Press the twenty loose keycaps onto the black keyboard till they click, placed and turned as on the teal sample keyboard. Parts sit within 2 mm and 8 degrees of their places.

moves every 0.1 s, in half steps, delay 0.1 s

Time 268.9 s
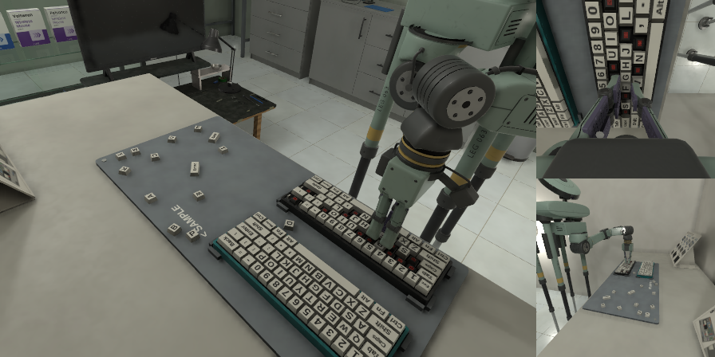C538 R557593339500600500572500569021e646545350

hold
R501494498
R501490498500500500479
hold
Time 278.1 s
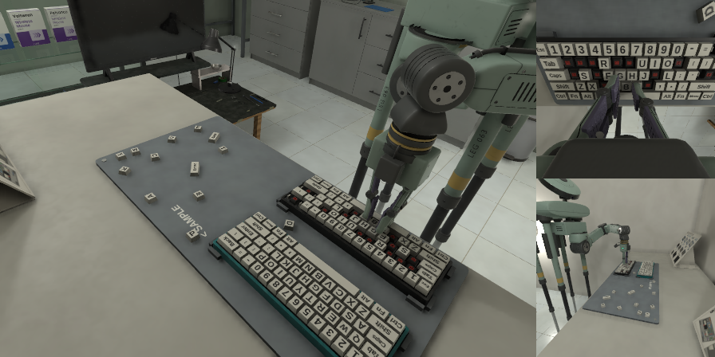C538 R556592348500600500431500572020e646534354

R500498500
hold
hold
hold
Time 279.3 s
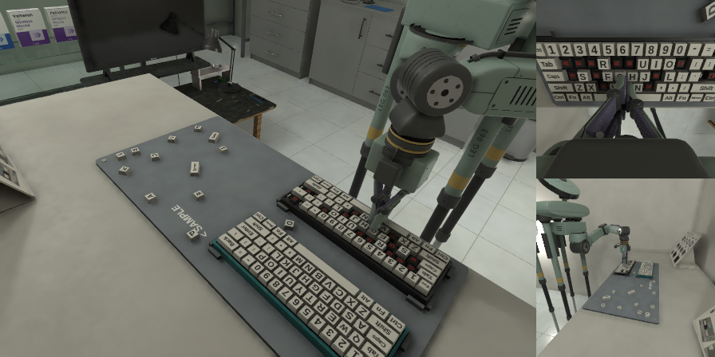C538 R556594348500600499431501572000e645535353

hold
hold
R500506500e504498505
R496488503502500501520e502488505
R478480506
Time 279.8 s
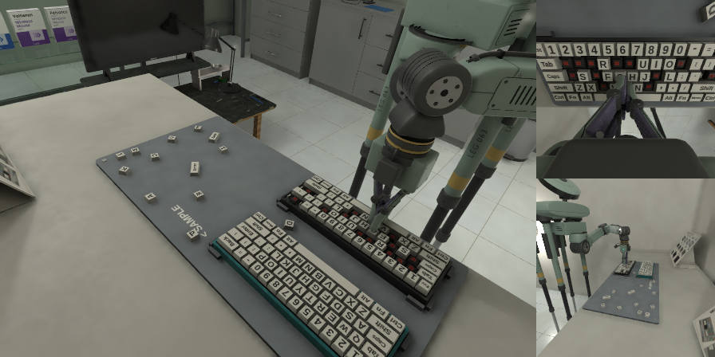C538 R555593348500600500431500572000e645534353

R455480512
R425490516500502500500
R402496521500504500500
R390498526e387512444
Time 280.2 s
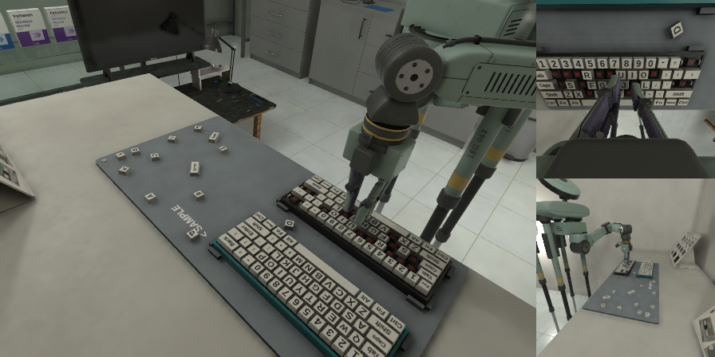C538 R540591351501600500432500573026e630530346

R387500527499504502500e383518451
R384502527499504502500e377504466
R384502527499504502500e378492481
R384500527499504502500e380494491
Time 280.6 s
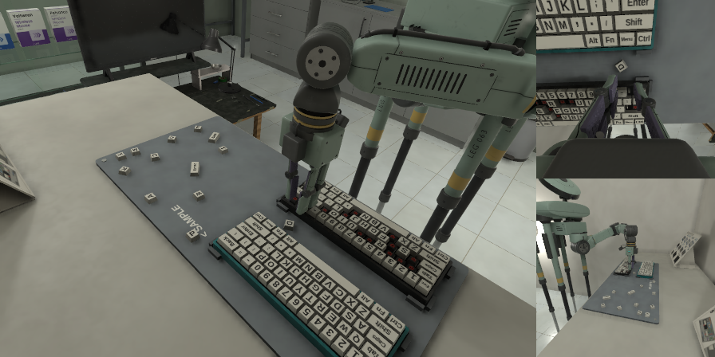C538 R515591357501600500434500575026e603532338

R385502526499504502500e382498499
R383504526499504502500e382500508
R385502526499504502500e385506514
R395502524e398508519
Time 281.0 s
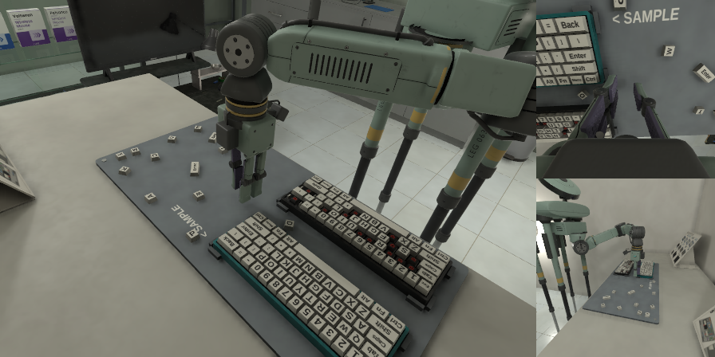C538 R487591364501600500436501577026e576532339

R414504519501502503500e420506520
R439502512
R459500507499502502500
R480500503
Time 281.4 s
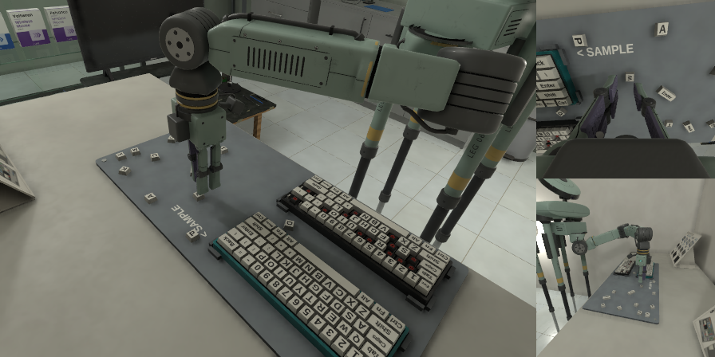C538 R475592367501600500437500578026e562533343

hold
hold
hold
hold
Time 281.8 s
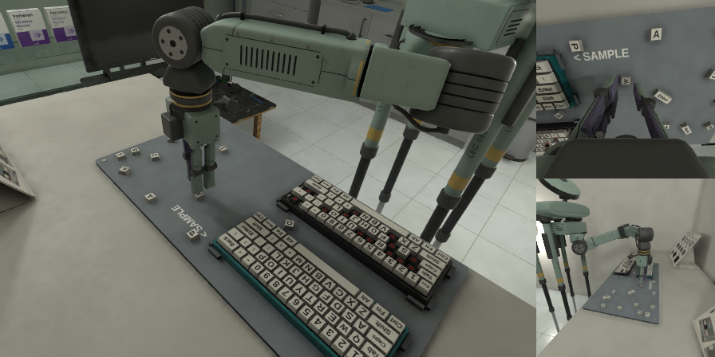C538 R475592366500600500438500578026e562533343

R500516500
R500532500
R500534500
R500526500
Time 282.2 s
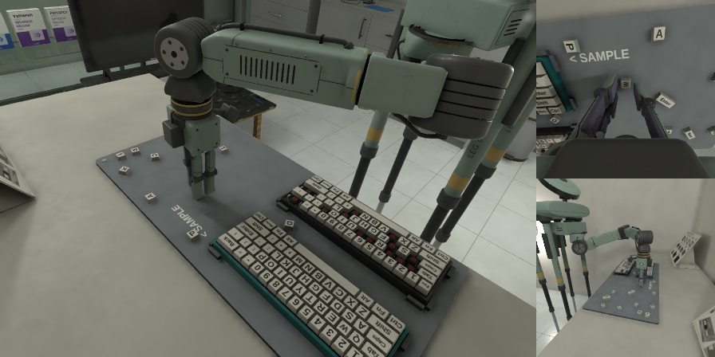C538 R475597366500600500437500578026e562536342

R500516500
R500510500
hold
hold
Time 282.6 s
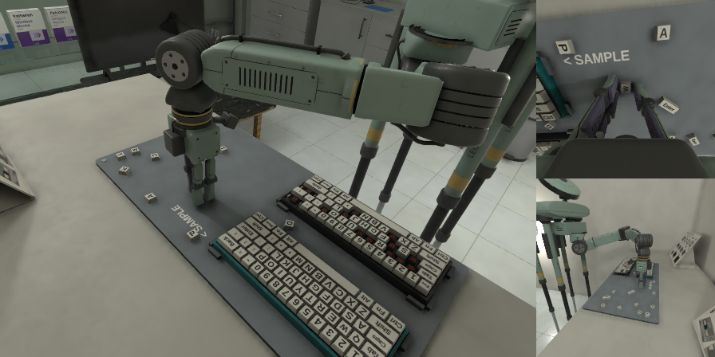C538 R475599366500600500437500578026e561537342

R500500500500500500487
hold
hold
hold
